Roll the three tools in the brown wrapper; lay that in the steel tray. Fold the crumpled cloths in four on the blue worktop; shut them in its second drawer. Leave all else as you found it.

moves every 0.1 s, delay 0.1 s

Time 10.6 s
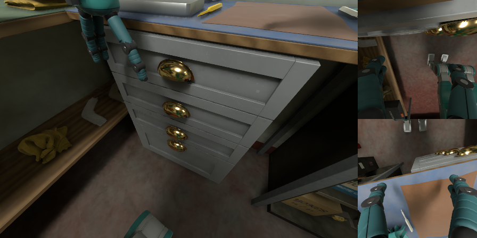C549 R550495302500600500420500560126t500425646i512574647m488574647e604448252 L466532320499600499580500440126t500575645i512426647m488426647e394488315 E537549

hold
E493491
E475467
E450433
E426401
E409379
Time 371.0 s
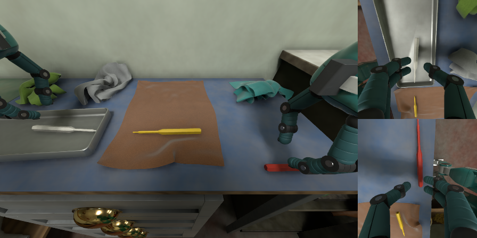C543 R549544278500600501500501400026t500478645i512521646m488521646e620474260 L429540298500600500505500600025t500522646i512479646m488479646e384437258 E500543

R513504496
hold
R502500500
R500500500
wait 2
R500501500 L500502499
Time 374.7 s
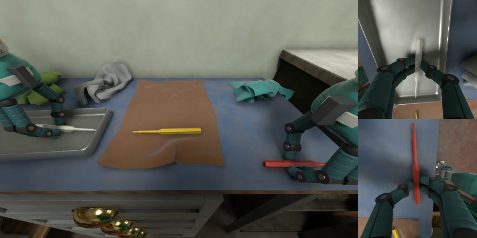C543 R552553277500600501500501400011t500484646i512512647m488512647e622478257 L430553298500600501507499600011t500515646i512488647m488488647e386443264 E500543

Rt500510496i500496498m500495498 Lt500486495i500507497m500506497
Rt500514494i500494497m500492497 Lt500488495m500507497
Ri500493497
Rt500512495m500492497
Ri500492497
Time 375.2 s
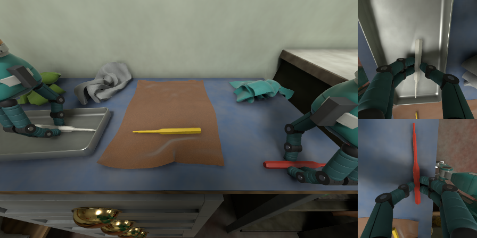C543 R552553277500600501500501400009t500486645i512512646m488511647e622478257 L430554298500600500507500600009t500513645i512488646m488488646e386443264 E500543

Rt500511496
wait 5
R500499500 L499502499
R500498500 L499499499
R500495500 L499495499
R500492500 L499491500
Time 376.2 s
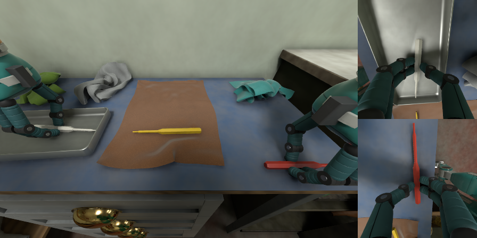C543 R552552277500600500500500400009t500486645i512512646m488512647e622477257 L429553297500600500507500600009t500513645i512487646m488488646e386443264 E500543

R500492500 L500490500
R500492500 L500490499
R500492500 L500490499
R500493500 L500490500
R500493500 L500490500
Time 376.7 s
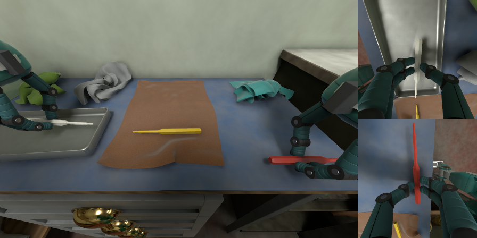C543 R552548277500600500500500400009t500486645i512512646m488512647e623475257 L429547297500600500507500600009t500513645i512487646m488488646e385441261 E500543

R500493500 L500490500
R500494500 L500492500
R500496500 L501495500
hold
L500500500
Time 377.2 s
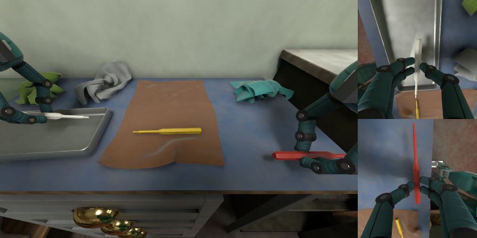C543 R552545277500600501500501400009t500486645i512512646m488512647e623473257 L430543297500600500507500600009t500513645i512487646m488488646e384439259 E500543

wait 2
R498500501 L505500500
R496500501 L511499501
R494500502 L518499502
R492499503 L524498503
R491499504i500491496 L527498503
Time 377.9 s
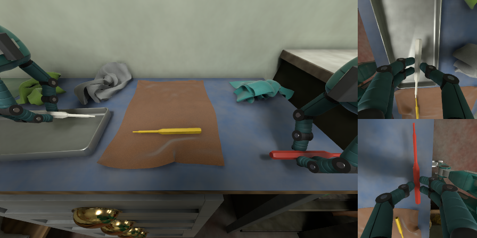C543 R550545277500600500500500400009t500486645i512512646m488512647e621474259 L435543298500600500507500600009t500513645i512487646m488488646e388438264 E500543

R490499504 L527498504
R491500503 L527498504t500490496i500508497m500508497
R491499503 L527498503e520498514
R491499503 L527498503e521497513
R491499503 L527498503e521499513
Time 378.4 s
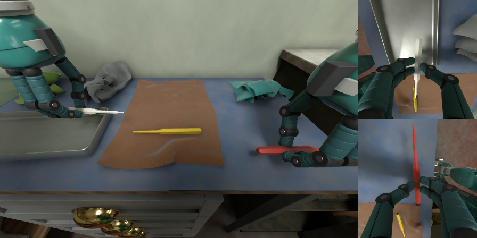C543 R545544279500600500500500400009t500486646i512511646m488512647e617475263 L450542300499600500507500600009t500513645i512487646m488488646e399438271 E500543

R491500503 L527500503e520502513
R491500504 L527502504e520503513
R491499504 L526503504500499499500e521503512
R491499503 L526504503500498499500
R491499503 L527504503501498500500
